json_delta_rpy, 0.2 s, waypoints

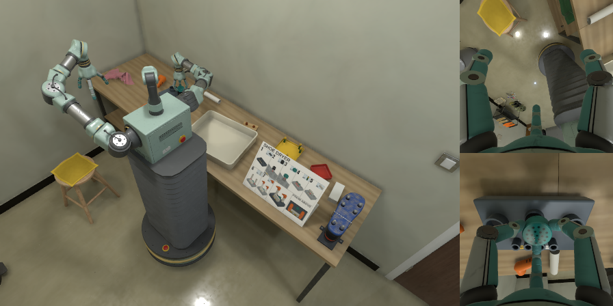R 500 -552 122, 0 0 -100, -79 61 0, 41, tips 0 -28 146, 26 15 146, -24 15 146. L 513 55 425, 0 0 -100, 0 -100 0, 142, tips 0 82 147, 71 -41 147, -71 -41 147. Base. Camera -891 594 1429, 40 -52 -75, -76 -65 5

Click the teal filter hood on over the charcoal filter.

{"right": {"position": {"x": 7.2, "y": 4.3, "z": -2.0}, "rotation": {"roll": 0.0, "pitch": -0.4, "yaw": 0.4}, "grip": 0.19, "thumb": {"thumb_x": 0.0, "thumb_y": 28.9, "thumb_z": -13.9}, "index": {"index_x": -34.7, "index_y": -23.2, "index_z": -24.0}, "middle": {"middle_x": 34.3, "middle_y": -19.5, "middle_z": -22.8}}, "left": {"position": {"x": -0.3, "y": -0.5, "z": 0.1}, "rotation": {"roll": 0.0, "pitch": -0.1, "yaw": 0.0}}, "base": {"forward": -0.1, "left": 0.1, "turn_left": 0.0}}
